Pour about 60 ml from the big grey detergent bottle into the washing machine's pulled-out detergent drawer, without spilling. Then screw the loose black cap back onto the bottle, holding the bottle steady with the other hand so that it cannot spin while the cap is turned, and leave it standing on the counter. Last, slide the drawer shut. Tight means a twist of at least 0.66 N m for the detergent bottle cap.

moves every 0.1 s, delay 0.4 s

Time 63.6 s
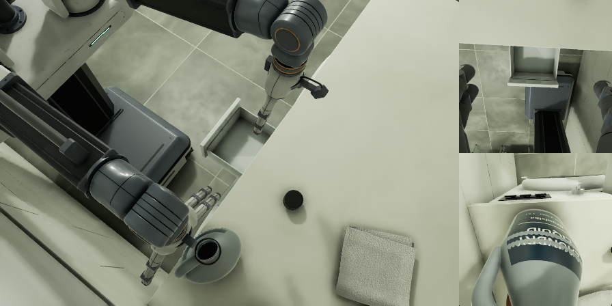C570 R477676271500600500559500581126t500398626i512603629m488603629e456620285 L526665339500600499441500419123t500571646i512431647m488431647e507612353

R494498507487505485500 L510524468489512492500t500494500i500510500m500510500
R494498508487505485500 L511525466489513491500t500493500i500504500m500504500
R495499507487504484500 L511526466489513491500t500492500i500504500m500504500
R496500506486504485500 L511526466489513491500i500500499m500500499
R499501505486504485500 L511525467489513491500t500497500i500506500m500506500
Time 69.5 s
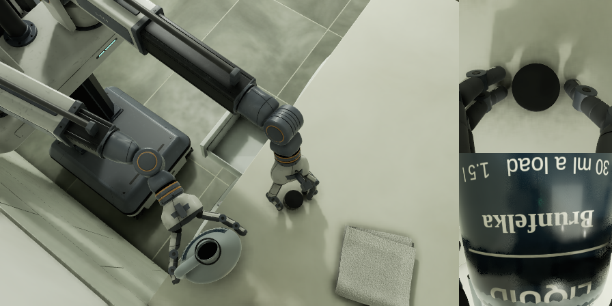C570 R490696262556521420582500557126t500412637i512587638m488587638e433679322 L541716297521587454409500459061t500540646i512461646m488462646e509664341

Rt500503502i500496502m500496502 Lt500495500m500505500
Rt500504502i500496503m500496503 Lt500495500i500504500m500505500
Rt500504502i500495503m500495503 Lt500495500i500504500m500505500
Rm500501500 Lt500495500i500504500m500505500
Rt500503501i500493501m500501499 Lt500499500i500501500m500501500
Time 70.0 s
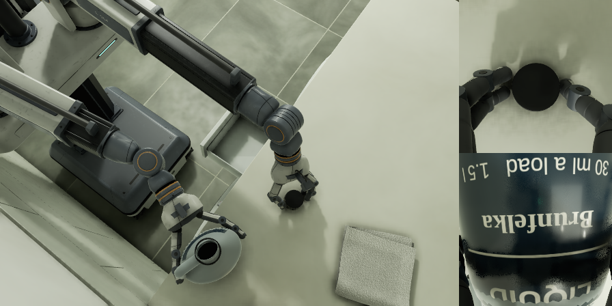C570 R490696262556521420582500557126t500419642i512580643m488580643e433680322 L542716298521587454409500459048t500532646i512468646m488465646e509664341

Ri500495502m500494503 Lt500489497i500508499m500508499
Rt500514505i500486505m500484506 Lt500479492i500517495m500516496
Rt500526507i500477507m500475507 Lt500472488i500523493m500522494
Rt500531507i500474506m500475506 L499500500t500474489
Rt500532507i500473506m500475506 Lt500474489i500524493m500522494
Rt500533507i500473505m500475505
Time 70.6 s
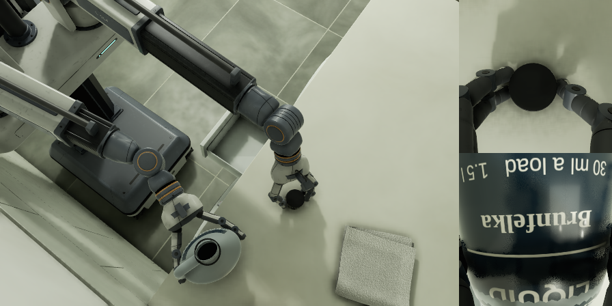C570 R490696262556521420582500557126t500423644i512576645m488578645e433680322 L542716298521587454409500459042t500528646i512470647m488467647e509664341

Rm500475505
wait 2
R499496500 L499496500
R499493501 L499491500500501500500
R498488503500501500500 L499484502
R498483507499502500500 L498478506
R497481515499503500500 L498474513500501500500
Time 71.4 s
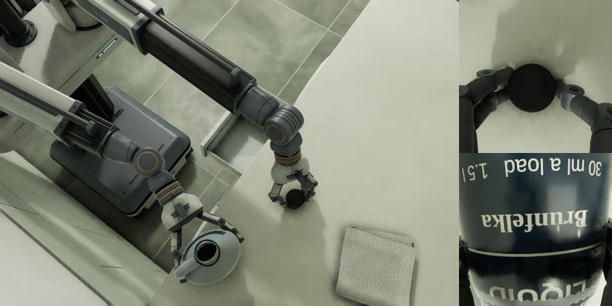C570 R490696262556521420582500557126t500426646i512572647m488572647e433679322 L542716298521587454409500459038t500525645i512471646m488468646e509664341

R495481522500504500500 L497472519500503500500
R493482531499506500500 L496470528500504500500
R492485539498507501500 L494470537500505500500
R491490546497506504500 L493473546500506500500
R491494549496506507500 L492476552500507501500
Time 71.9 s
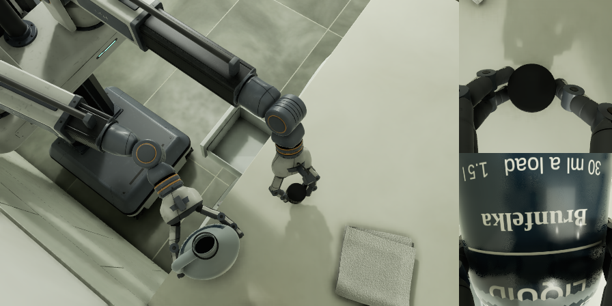C570 R489691266553521418584500554126t500426646i512571647m488572647e434676324 L541707301520587454408500461038t500525645i512471646m488468646e509658343

R491497551495504510500 L492478555500508501500
R491500551494502512500 L492479556500509500500
R492504548493500514500 L491479557500509500500
R494509544491498515500 L491479558500508500500
R496514539491497515500 L492479558500508500500
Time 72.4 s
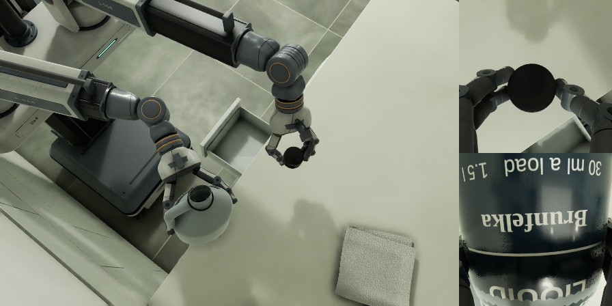C570 R485686286542520412589508545126t500426646i512571647m488572647e434671343 L538694322515587452405500470038t500525645i512471646m488468646e508647361

R498519534491495515500 L492479557500508500500
R501523530490494515500 L491479557500508501500
R502527526490493516500 L491479556501508501500
R503529524490492516500 L492481552501508500500
R503529523490492515500 L492483546500507500500
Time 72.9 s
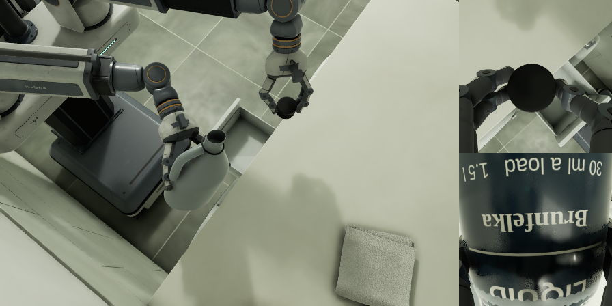C570 R482691309540518410583536544126t500427646i512572647m488572647e433675362 L534684351508586450401500485038t500525645i512471646m488468646e506639387

R502527521490492515500i500472505m500476505 L493486538500505500500
R501524518490493515500 L495488531500504500500
R498519512490494516500 L496491522501503500500
R496514507489496516500 L497494515501502501500
R493507501488497515500 L498496507
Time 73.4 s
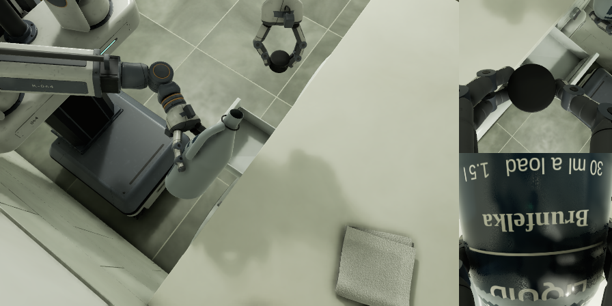C570 R484706322547514413563564544126t500427646i512572647m488573646e431689371 L530675376501586449400500498038t500525645i512471646m488468646e506631410

R491502497488498515500 L499497502500501500500
R490498494488500515500
R490496493488500514500
R491495494488500513500t500530506i500470506m500474506
R492495495489500512500
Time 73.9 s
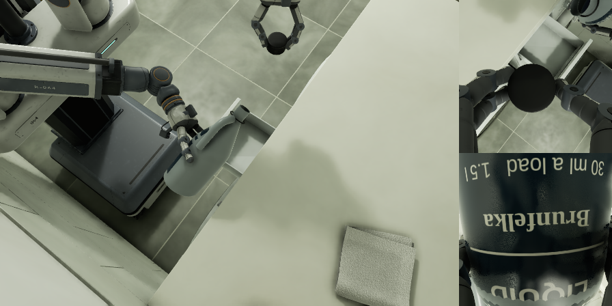C570 R483714326551510415540585534126t500428646i512573646m488573646e429698375 L528672385499587450400500501038t500525645i512471646m488468646e506628418

R495495496491501510500
R496495497493500508500
R497496498495500506500
R497496499497500504500
hold
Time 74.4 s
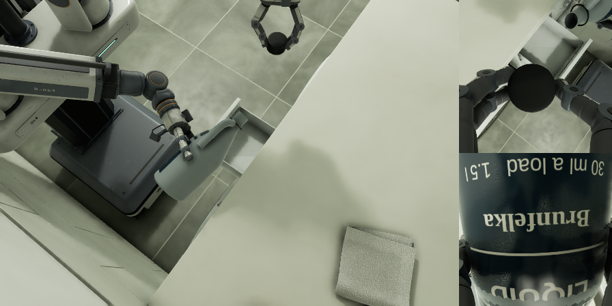C570 R479713323549505413518597516126t500428646i512573646m488574646e426699373 L528672385499587450400500502038t500525645i512471646m488468646e506628418

R499497500499500500500
hold
hold
R499497500498500502500
R499496500496500504500
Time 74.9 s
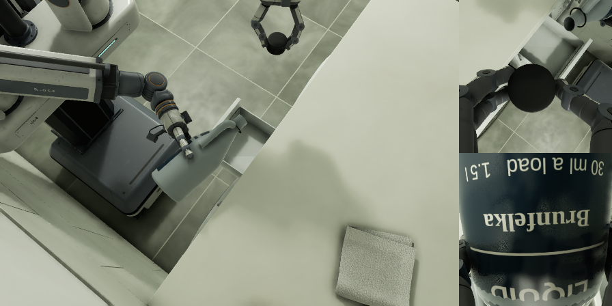C570 R478712322549503413510599510126t500428646i512573646m488574646e425699372 L528672385499587450400500502038t500525645i512471646m488468646e506628418

R498495500495500505500t500529506i500469506
R498495500496500505500
R498496500496500505500
R499496500496500505500
R499497500497500503500
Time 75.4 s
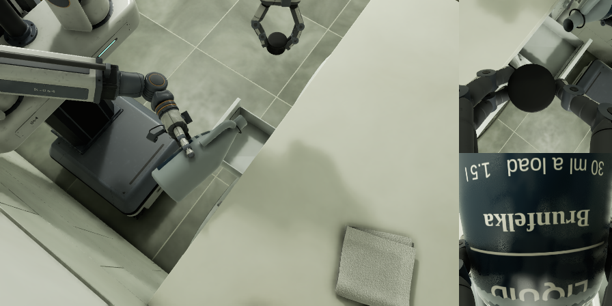C570 R478711322549502413507600506126t500428646i512573646m488574646e425700372 L528672385499587450400500502038t500525645i512471646m488468646e506628418

R499497500
hold
Lt500475490i500524492
hold
R499497500499500501500
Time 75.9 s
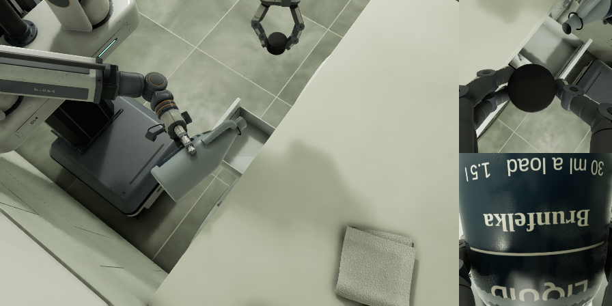C570 R478711322548500413500600500126t500428646i512573646m488574646e425700372 L528672385499587450400500502038t500525645i512471646m488468646e506628418

R499496500498500502500
R499496500498500502500
Rt500528506i500468506m500473506
hold
hold
R499497500499500501500
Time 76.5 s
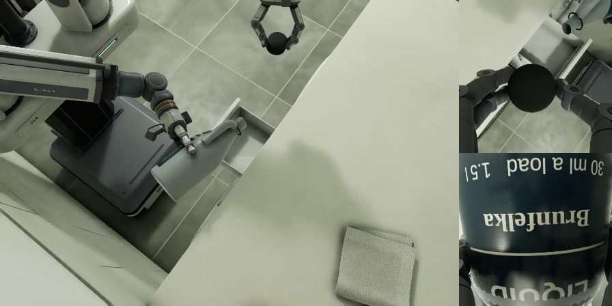C570 R478710322548500413499600499126t500428646i512573646m488574646e425700372 L528672385499587450400500502038t500525645i512471646m488469646e506628418

R499497500498500502500
R499497500498500502500
Rt500532506i500471505m500471506
hold
hold
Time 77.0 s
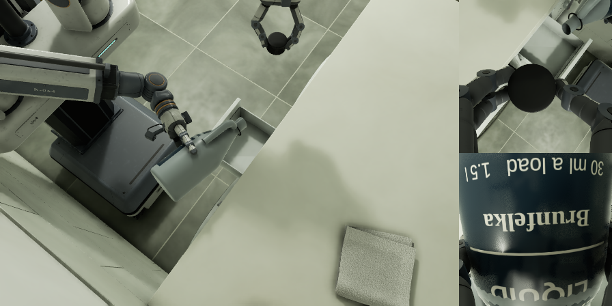C570 R478710322548499413497600497126t500428646i512573646m488573646e425700372 L528672385499587450400500502038t500525645i512471646m488469646e506628418

hold
hold
hold
hold
hold
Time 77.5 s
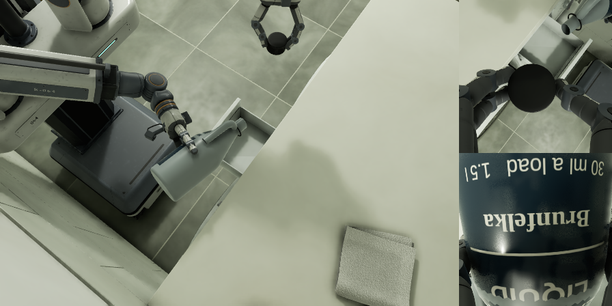C570 R478710322549499413495600496126t500428646i512573646m488574646e425700372 L528672385499587450400500502038t500525645i512471646m488469646e506628418

hold
hold
hold
hold
R499497500498500501500
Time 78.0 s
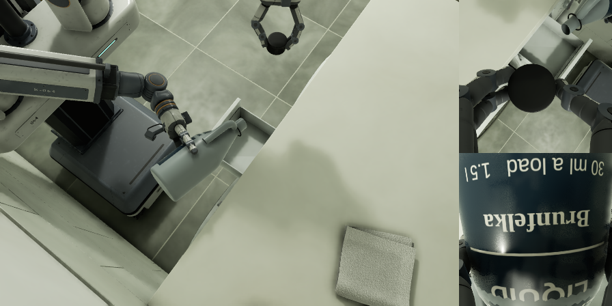C570 R478710322549499413495600496126t500428646i512573646m488574646e425700372 L528672385499587450400500502038t500525645i512471646m488469646e506628418

R499496500498500502500
R499496500498500502500
hold
hold
hold
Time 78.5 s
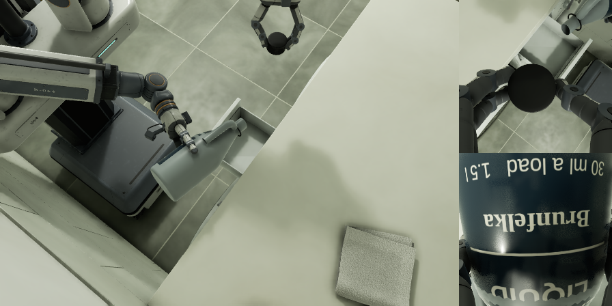C570 R478709322549498413495600495126t500428646i512573646m488574646e425700372 L528672385499587450400500502038t500525645i512471646m488469646e506628418

R499498501499500501500
R499497501499500502500
hold
hold
R499498500499500500500
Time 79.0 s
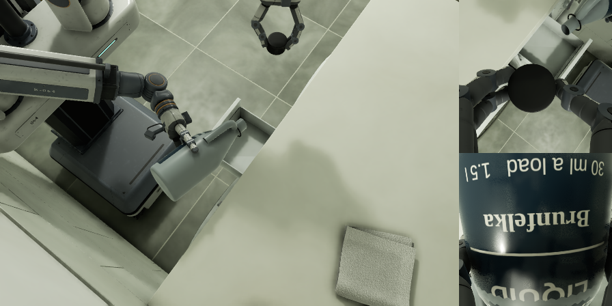C570 R478709322549498413493600493126t500428646i512573646m488574646e425700372 L528672385499587450400500502038t500525645i512471646m488469646e506628418

hold
hold
hold
R499497500499500501500
hold
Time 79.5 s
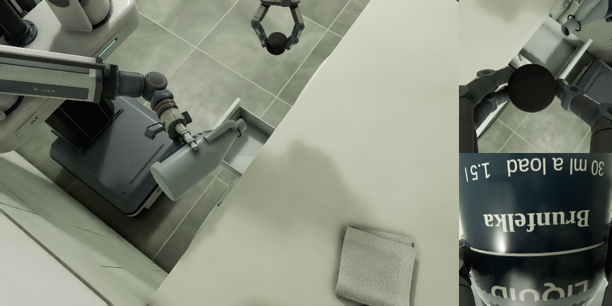C570 R478709322549497413491599492126t500428646i512573646m488574646e425700372 L528672385499587450400500502038t500525645i512471646m488469646e506628418

R499497500499500501500
hold
hold
R499497501499500501500
R500497501498500502500
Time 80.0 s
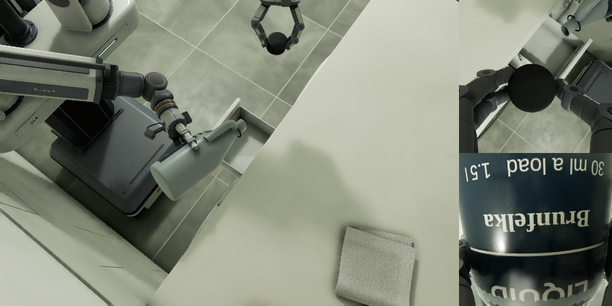C570 R478709322549497413490599491126t500428646i512573646m488574646e425700372 L528672385499587450400500502038t500525645i512471646m488469646e506628418

hold
R499497500
hold
Lt500475491i500525491
hold
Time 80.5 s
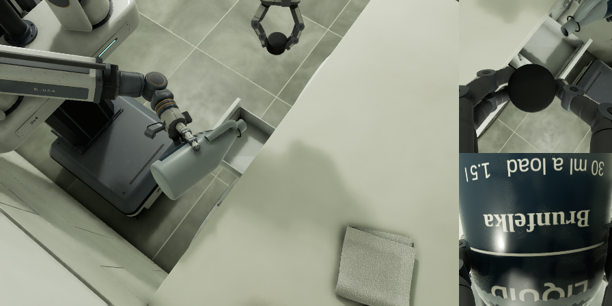C570 R478708322549496413488599489126t500428646i512573646m488574646e425700373 L528672385499587450400500502038t500525645i512471646m488469646e506628418

hold
hold
hold
hold
hold
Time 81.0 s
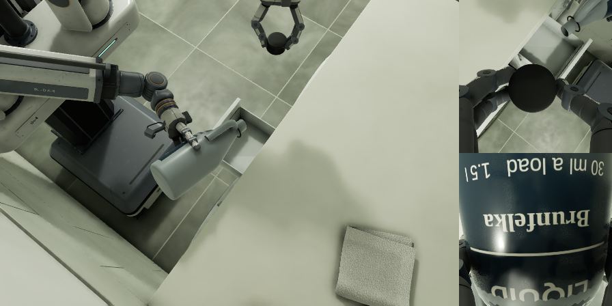C570 R478708322549496413488599489126t500428646i512573646m488574646e425700372 L528672385499587450400500502038t500526645i512472646m488469646e506628418

hold
hold
hold
hold
hold
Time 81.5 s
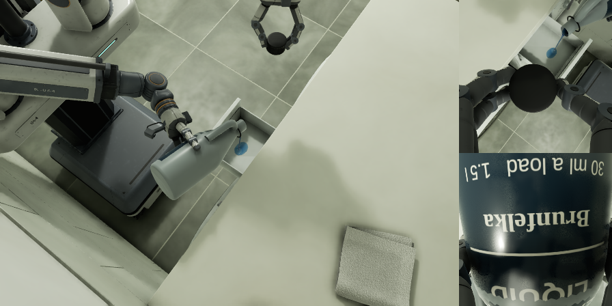C570 R478708322549496413488599489126t500428646i512573646m488574646e425700372 L528672385499587450400500502038t500526645i512472646m488469646e506628418

hold
hold
hold
hold
hold
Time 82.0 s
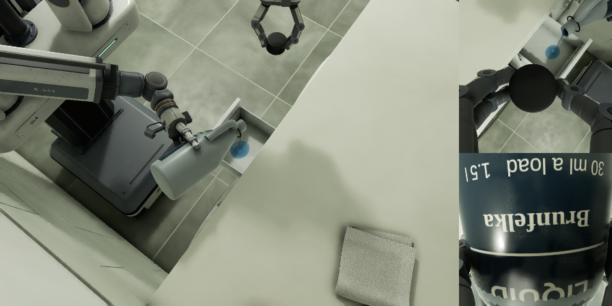C570 R478708322549496413488599489126t500428646i512573646m488574646e425700372 L528672385499587450400500502038t500526645i512472646m488469646e506628418

hold
hold
hold
hold
hold
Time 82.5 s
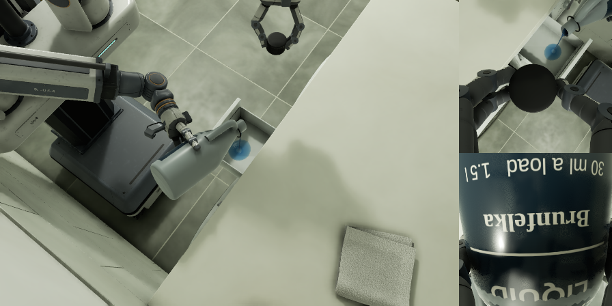C570 R478708322549496413488599489126t500428646i512573646m488574646e425700372 L528672385499587450400500502038t500526645i512472646m488469646e506628418

hold
hold
hold
hold
hold
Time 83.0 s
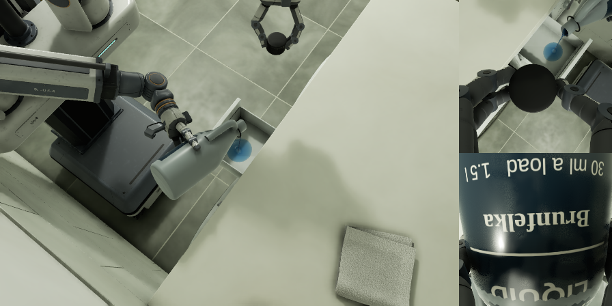C570 R478708322549496413488599489126t500428646i512573646m488574646e425700372 L528672385499587450400500502038t500526645i512472646m488469646e506628418

hold
hold
hold
hold
hold
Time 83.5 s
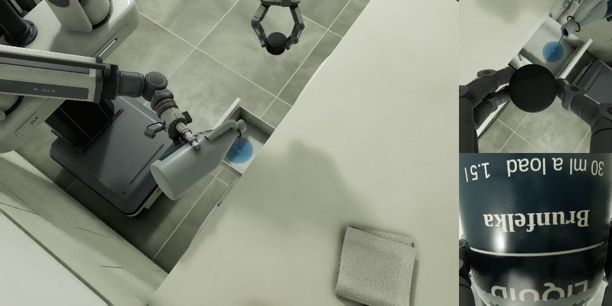C570 R478708322549496413488599489126t500428646i512573646m488574646e425700372 L528672385499587450400500502038t500526645i512472646m488469646e506628418

hold
hold
hold
hold
hold
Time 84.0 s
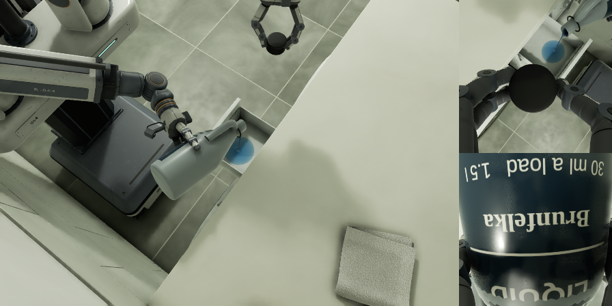C570 R478708322549496413488599489126t500428646i512573646m488574646e425700372 L528672385499587450400500502038t500526645i512472646m488469646e506628418

hold
hold
hold
hold
hold
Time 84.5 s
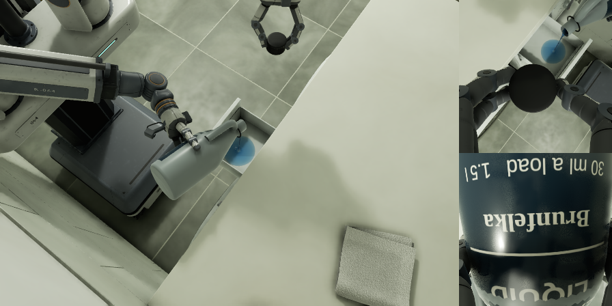C570 R478708322549496413488599489126t500428646i512573646m488574646e425700372 L528672385499587450400500502038t500526645i512472646m488469646e506628418

hold
Li500523493
hold
hold
hold
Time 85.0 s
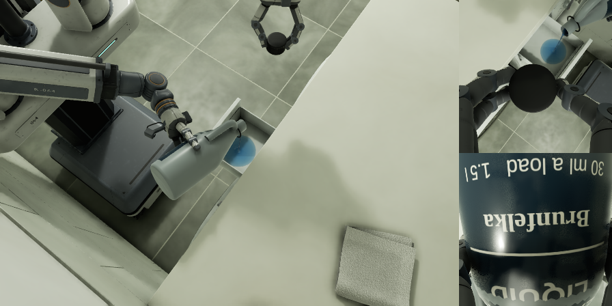C570 R478708322549496413488599489126t500428646i512573646m488574646e425700372 L528672385499587450400500502038t500526645i512472646m488469646e506628418

hold
hold
hold
hold
hold
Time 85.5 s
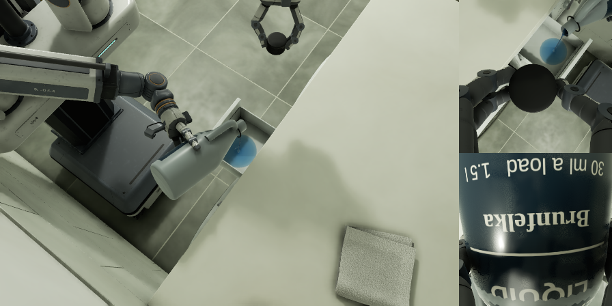C570 R478708322549496413488599489126t500428646i512573646m488573646e425700372 L528672385499587450400500502038t500526645i512472646m488469646e506628418

hold
hold
hold
hold
hold
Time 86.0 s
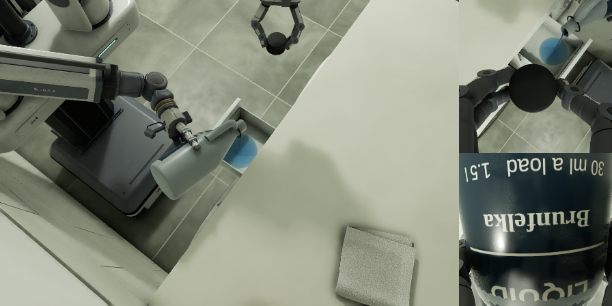C570 R478708322549496413488599489126t500428646i512573646m488573646e425700372 L528672385499587450400500502038t500526645i512472646m488469646e506628418

hold
hold
hold
hold
hold
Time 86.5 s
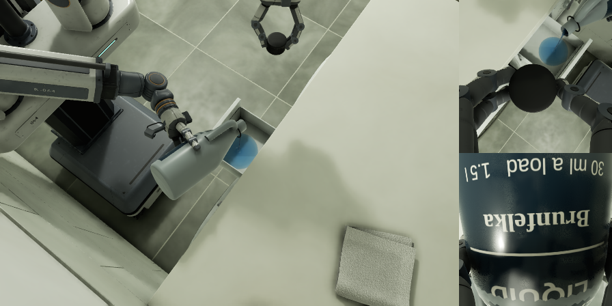C570 R478708322549496413488599489126t500428646i512573646m488573646e425700372 L528672385499587450400500502038t500526645i512472646m488469646e506628418

hold
hold
hold
hold
hold
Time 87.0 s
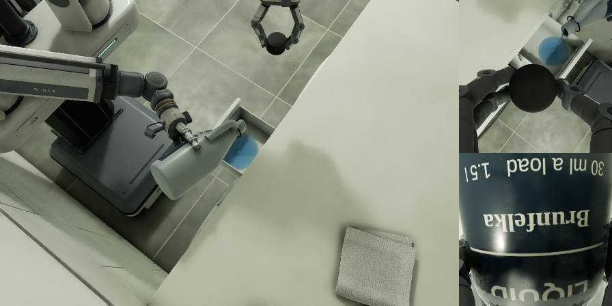C570 R478708322549496413488599489126t500428646i512573646m488573646e425700372 L528672385499587450400500502038t500526645i512472646m488469646e506628418

hold
hold
hold
hold
hold
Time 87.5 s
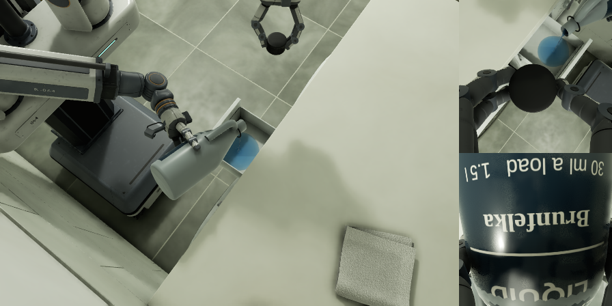C570 R478708322549496413488599489126t500428646i512573646m488573646e425700372 L528672385499587450400500502038t500526645i512472646m488469646e506628418

hold
hold
hold
hold
hold
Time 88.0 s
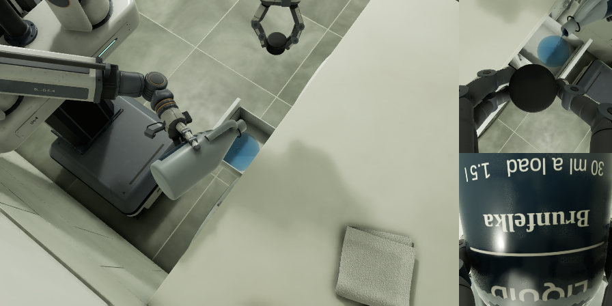C570 R478708322549496413488599489126t500428646i512573646m488573646e425700372 L528672385499587450400500502038t500526645i512472646m488469646e506628418

hold
hold
hold
hold
hold
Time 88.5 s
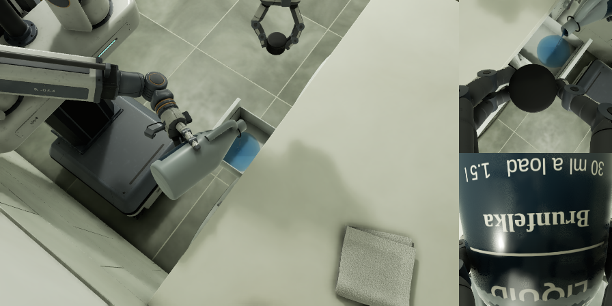C570 R478708322549496413488599489126t500428646i512573646m488573646e425700372 L528672385499587450400500502038t500526645i512472646m488469646e506628418

hold
hold
hold
hold
hold
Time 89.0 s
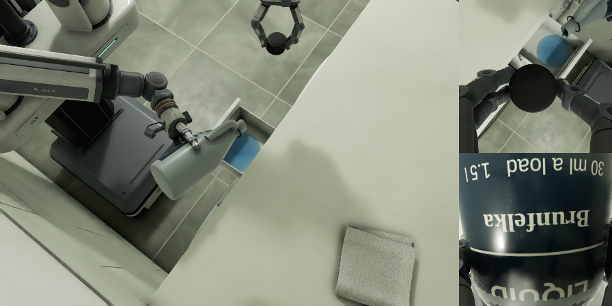C570 R478708322549496413488599489126t500428646i512573646m488573646e425700372 L528672385499587450400500502038t500526645i512472646m488469646e506628418

hold
hold
hold
hold
hold
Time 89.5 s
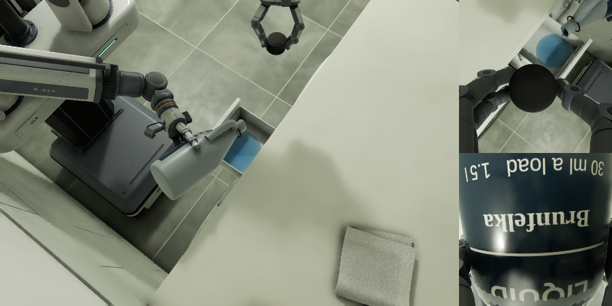C570 R478708322549496413488599489126t500428646i512573646m488573646e425700372 L528672385499587450400500502038t500526645i512472646m488469646e506628418

hold
hold
hold
hold
hold
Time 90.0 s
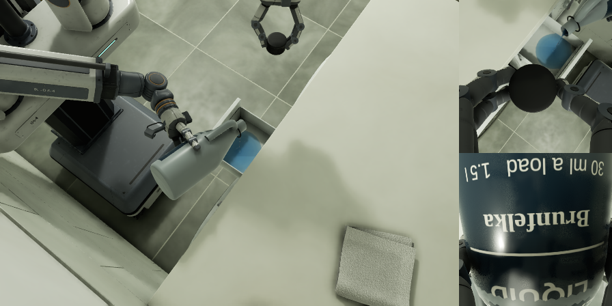C570 R478708322549496413488599489126t500428646i512573646m488573646e425700372 L528672385499587450400500502038t500526645i512472646m488469646e506628418

hold
hold
hold
R499502500505500494500
R499505499510500489500
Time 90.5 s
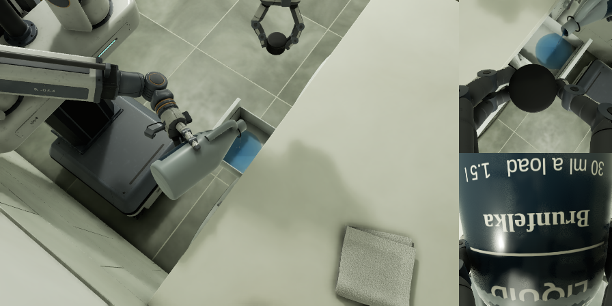C570 R478708322549496413488599489126t500428646i512573646m488573646e425700372 L528672385499587450400500502038t500526645i512472646m488469646e506628418

R498506499512500487500
R498504499510500488500
R498502500506500492500
hold
hold
